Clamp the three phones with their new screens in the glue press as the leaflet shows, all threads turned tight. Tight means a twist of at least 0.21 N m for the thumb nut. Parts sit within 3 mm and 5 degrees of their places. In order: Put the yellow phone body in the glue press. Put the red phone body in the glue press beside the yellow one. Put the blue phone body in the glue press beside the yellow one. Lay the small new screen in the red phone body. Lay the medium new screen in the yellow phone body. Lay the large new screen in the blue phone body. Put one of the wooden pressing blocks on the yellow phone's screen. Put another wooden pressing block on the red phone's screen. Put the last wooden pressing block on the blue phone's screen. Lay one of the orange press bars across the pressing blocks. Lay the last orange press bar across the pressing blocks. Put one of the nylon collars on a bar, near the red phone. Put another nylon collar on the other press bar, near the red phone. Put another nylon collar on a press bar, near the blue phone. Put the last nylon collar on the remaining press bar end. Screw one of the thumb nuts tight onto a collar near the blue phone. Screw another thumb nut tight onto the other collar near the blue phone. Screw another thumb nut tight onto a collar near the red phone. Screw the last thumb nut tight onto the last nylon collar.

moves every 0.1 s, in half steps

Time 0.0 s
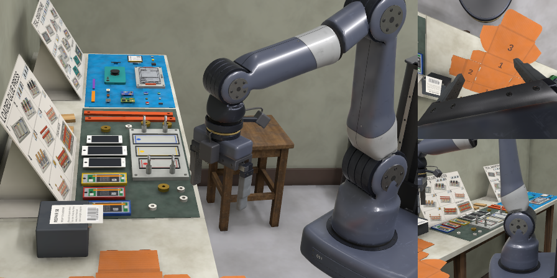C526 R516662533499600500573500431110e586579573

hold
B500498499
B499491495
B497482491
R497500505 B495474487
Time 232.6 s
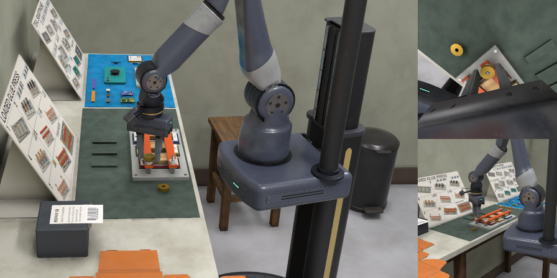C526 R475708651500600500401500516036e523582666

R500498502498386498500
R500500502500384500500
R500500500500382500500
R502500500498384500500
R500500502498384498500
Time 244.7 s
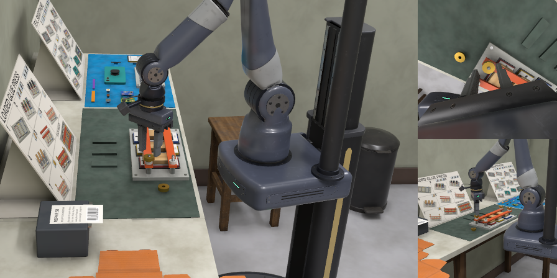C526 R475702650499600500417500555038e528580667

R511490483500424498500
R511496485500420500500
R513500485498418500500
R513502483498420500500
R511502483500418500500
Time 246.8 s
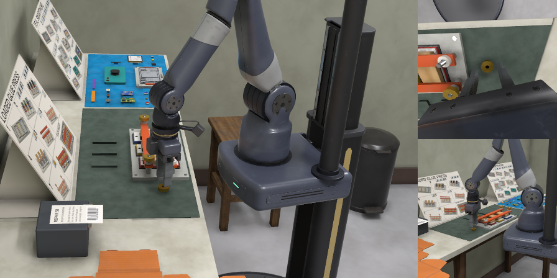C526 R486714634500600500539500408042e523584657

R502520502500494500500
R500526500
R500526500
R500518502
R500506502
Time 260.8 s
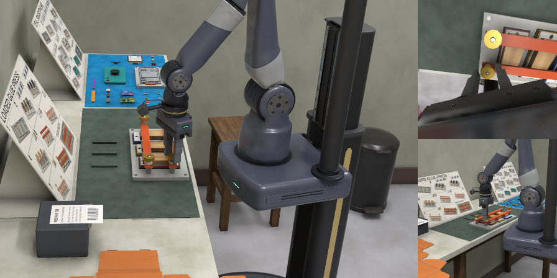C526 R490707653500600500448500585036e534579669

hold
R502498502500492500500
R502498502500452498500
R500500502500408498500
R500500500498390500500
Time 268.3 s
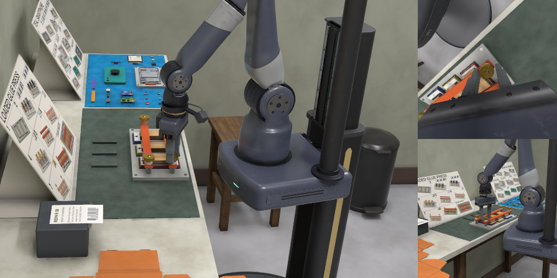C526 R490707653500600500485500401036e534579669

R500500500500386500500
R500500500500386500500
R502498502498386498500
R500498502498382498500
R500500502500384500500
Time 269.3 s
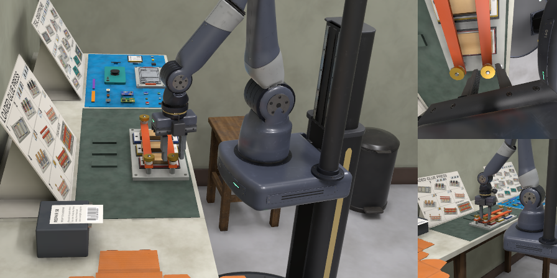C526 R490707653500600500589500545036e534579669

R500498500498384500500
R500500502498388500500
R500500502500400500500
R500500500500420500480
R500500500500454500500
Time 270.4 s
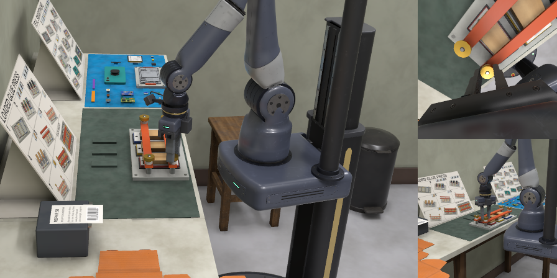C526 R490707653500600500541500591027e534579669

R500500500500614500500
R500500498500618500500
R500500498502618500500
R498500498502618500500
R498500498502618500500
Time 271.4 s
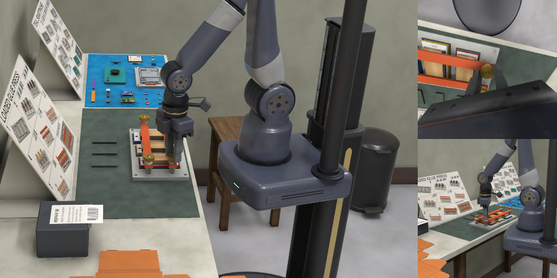C526 R491707653501600500551500414027e534579669

R496500498502618502500
R496500500502618502500
R496500500502618502500
R496500500502620502500
R496500500502618502500
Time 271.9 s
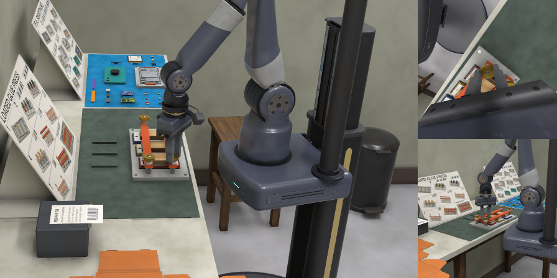C526 R491708653501600499447500415027e534579669

R496500500502618502500
R496500500502618500500
R498500502502618500500
R498500502504618500500
R498500502504618500500
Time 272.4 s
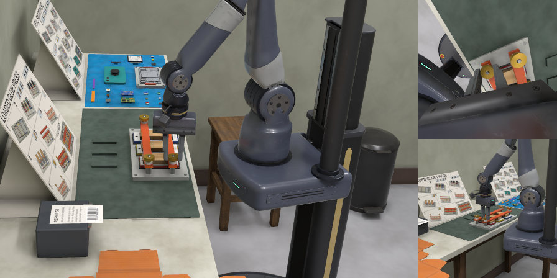C526 R490708653500600499400500498027e534579669

R498500502502618500500
R498500502502612500500
R498500502502602500500
R498500500502580500510
R500500500502546500509
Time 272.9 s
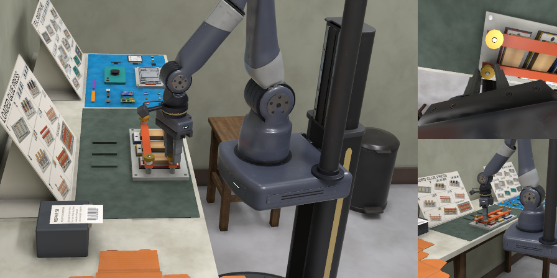C526 R490708653500600500446500584035e534579669

hold
R500500502500502500500
R500498502500492500500
R500498502500450500500
R500500500498406500500
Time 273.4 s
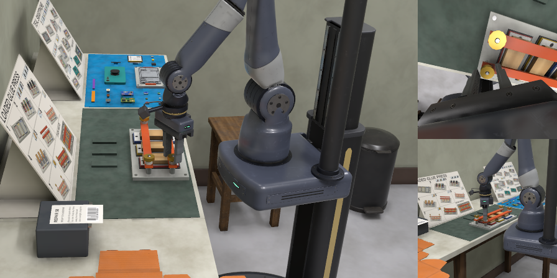C526 R490708653500600500428500570036e534579669

R500500500498384500500
R502500502500382500500
R502500502500382500500
R500500500498384500500
R500498500498382500500
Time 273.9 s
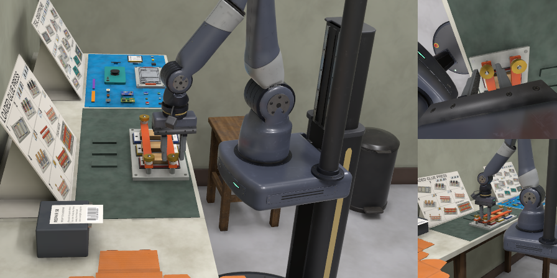C526 R490708653500600500406500467036e534579669

R500498502500382500500
R500500502500382498500
R500500500498382498500
R500500500498382500500
R500500502500384500500
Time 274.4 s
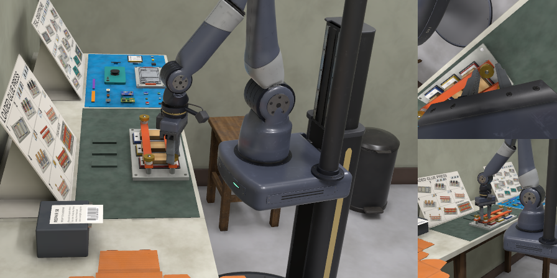C526 R490708653500600500490500401036e534579669

R500500502500382500500
R500500500498384500500
R500498500498382500500
R500498500500382500500
R500500502500380500500
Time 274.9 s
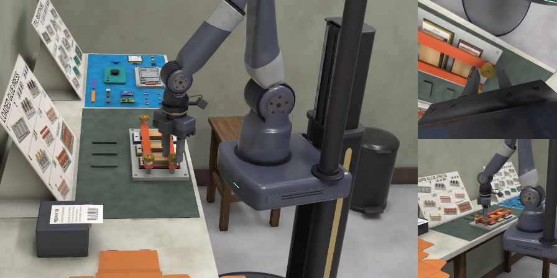C526 R490707653500600500584500446036e534579669

R500500502500380498500
R500500500500382498500
R500500500498386500500
R502500502498396500500
R502498502500418500480
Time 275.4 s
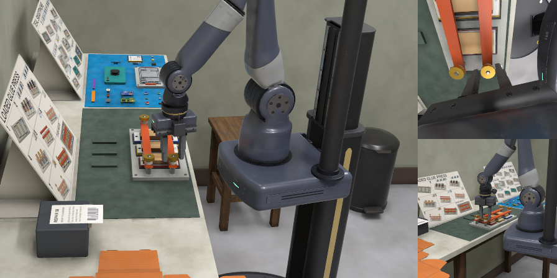C526 R490708653500600500589500546036e534579669

R500498500500452500500
R500500500500484500500
hold
hold
hold
R498500500500548500500
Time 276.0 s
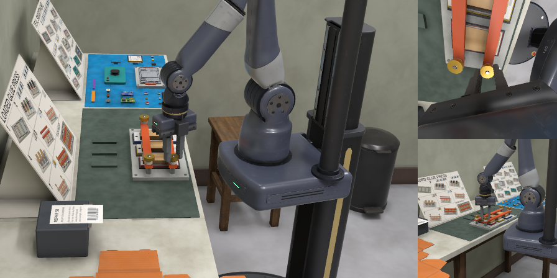C526 R490708653500600500582500558027e534579669

R498500500500594502500
R498500500500610502500
R498500500502610500500
R498500500502610500500
R498500500502612502500
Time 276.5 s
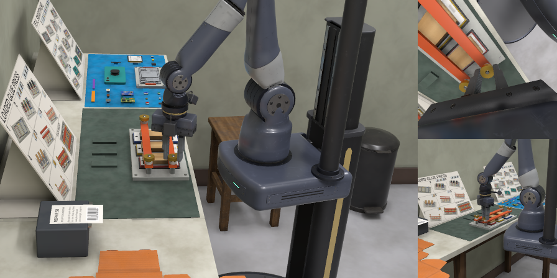C526 R490708653501600500594499466027e534579669

R498500500502614502500
R498500500502612502500
R498500500502612502500
R498500500502610502500
R498500500502612502500
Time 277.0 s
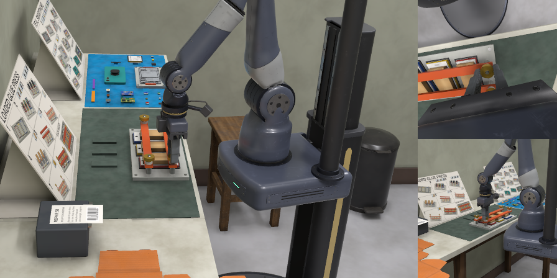C526 R490708653500600500516500401027e534579669

R498500500502612502500
R498500500502610500500
R498500500502608500500
R498500500502612500500
R498500500502614500500
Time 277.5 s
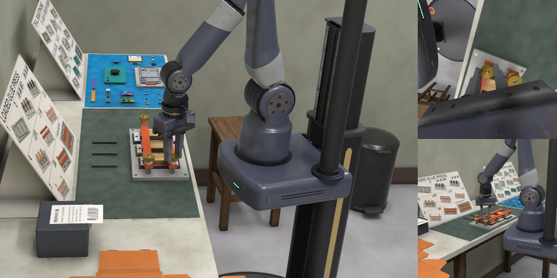C526 R490708653500600500423500436027e534579669

R498500500502612500500
R498500498502614502500
R498500498502600502500
R498500500500580500500
R498500502500548500500
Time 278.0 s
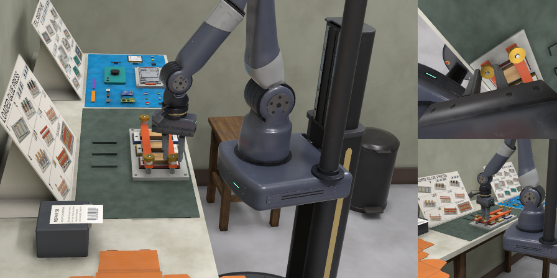C526 R490708653500600500401500516029e533579669

hold
R498500500
hold
R498500500500508502500
R498500500500542502500
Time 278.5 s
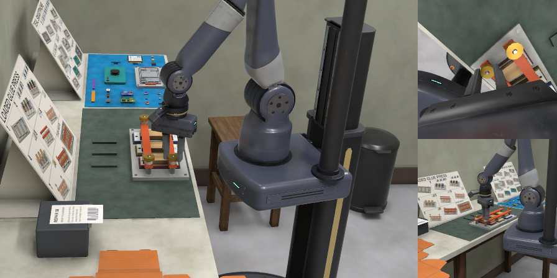C526 R490708653500600500406500533028e534579669

R498500500500572500500
R498500502500554500500
R500500502500522500500
hold
hold
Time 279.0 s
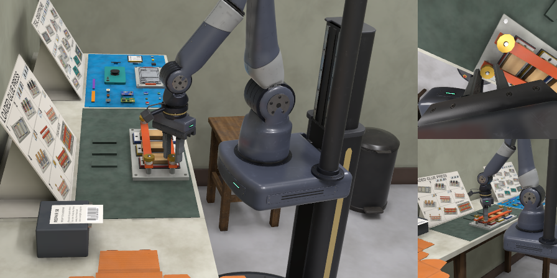C526 R490708653500600500420500560029e533579669

R498500502500502502510
R498498502500502502509
hold
R502500500
R502486500
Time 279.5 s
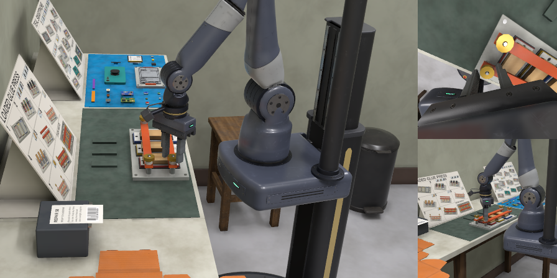C526 R490707653500600500420500561038e534579669

R500462500
R500440498
R502426496
R507418487
R510420475
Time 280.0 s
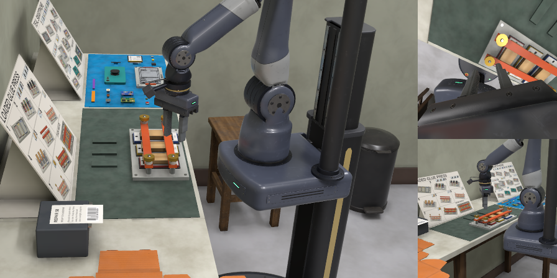C526 R491689650499600500420500561038e550576674

R513436467
R515456463
R512476471500500498500
R505490486
hold
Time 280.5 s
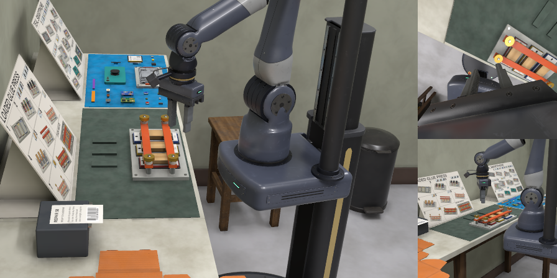C526 R494680643500600500420500561038e556576677

hold
hold
hold
hold
hold
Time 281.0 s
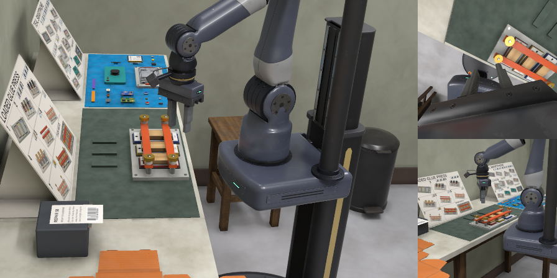C526 R494680643500600500420500561038e556576677

hold
hold
hold
hold
hold
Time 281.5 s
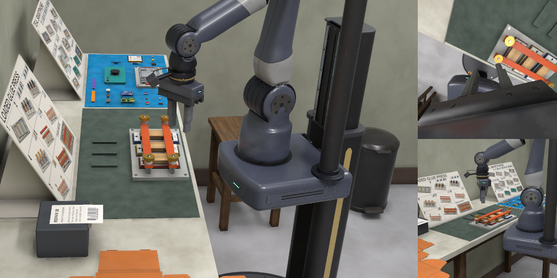C526 R494680643500600500420500561038e556576677

done
